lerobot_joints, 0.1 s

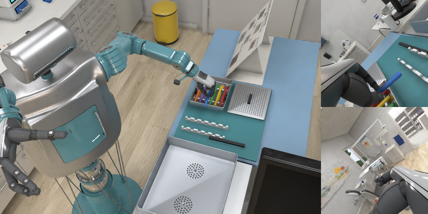R joints 125 38 -66 109 -131 95 -27, 509 -152 705, 83 55 -10, 54 -84 -11, 96, tips 15 -12 123, 21 106 124, 4 106 125. L joints -57 33 57 122 45 -48 17, 211 598 110, 7 14 -99, -86 -50 -13, 0, tips 15 -37 124, 16 -57 126, 7 -45 62. Torso joints 385. Base. Camera 947 -158 1233, -55 36 -75, 63 77 -9
{"right_j1.pos": 124.7, "right_j2.pos": 38.0, "right_j3.pos": -65.6, "right_j4.pos": 109.2, "right_j5.pos": -131.3, "right_j6.pos": 95.3, "right_j7.pos": -26.5, "right_grip.pos": 100, "right_thumb_x.pos": 15.0, "right_thumb_y.pos": -12.0, "right_thumb_z.pos": 123.1, "right_index_x.pos": 21.2, "right_index_y.pos": 105.6, "right_index_z.pos": 124.3, "right_middle_x.pos": 4.0, "right_middle_y.pos": 106.3, "right_middle_z.pos": 125.3, "left_j1.pos": -57.2, "left_j2.pos": 32.8, "left_j3.pos": 56.9, "left_j4.pos": 122.3, "left_j5.pos": 44.6, "left_j6.pos": -47.7, "left_j7.pos": 17.4, "left_grip.pos": 0, "left_thumb_x.pos": 15.3, "left_thumb_y.pos": -36.6, "left_thumb_z.pos": 124.4, "left_index_x.pos": 15.9, "left_index_y.pos": -57.3, "left_index_z.pos": 125.5, "left_middle_x.pos": 6.8, "left_middle_y.pos": -44.9, "left_middle_z.pos": 62.5, "t1.pos": 384.8, "forward.pos": 0.0, "left.pos": 0.0, "turn_left.pos": 0.0}

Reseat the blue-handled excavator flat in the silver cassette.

{"right_j1.pos": 124.5, "right_j2.pos": 38.0, "right_j3.pos": -65.7, "right_j4.pos": 109.3, "right_j5.pos": -131.4, "right_j6.pos": 95.3, "right_j7.pos": -26.4, "right_grip.pos": 100, "right_thumb_x.pos": 15.0, "right_thumb_y.pos": -12.0, "right_thumb_z.pos": 123.1, "right_index_x.pos": 21.2, "right_index_y.pos": 105.6, "right_index_z.pos": 124.3, "right_middle_x.pos": 4.0, "right_middle_y.pos": 106.3, "right_middle_z.pos": 125.3, "left_j1.pos": -54.9, "left_j2.pos": 30.1, "left_j3.pos": 60.9, "left_j4.pos": 113.5, "left_j5.pos": 56.1, "left_j6.pos": -47.5, "left_j7.pos": 1.1, "left_grip.pos": 0, "left_thumb_x.pos": 16.4, "left_thumb_y.pos": -48.3, "left_thumb_z.pos": 120.7, "left_index_x.pos": 18.1, "left_index_y.pos": -46.1, "left_index_z.pos": 121.5, "left_middle_x.pos": 6.8, "left_middle_y.pos": -44.9, "left_middle_z.pos": 62.2, "t1.pos": 385.9, "forward.pos": 0.2, "left.pos": 0.0, "turn_left.pos": 0.0}
